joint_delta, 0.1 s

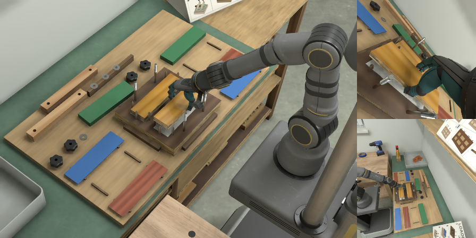R joints 8 1 20 136 -59 11 67, 437 63 104, 1 -3 -100, 100 -1 1, 49, tips 13 8 104, 18 70 105, 3 71 106. Torso joints 495. Base. Camera -124 963 1326, 34 -53 -78, -80 -59 6

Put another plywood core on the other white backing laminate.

R489516491505387496612485t502524496i500485498m500491499
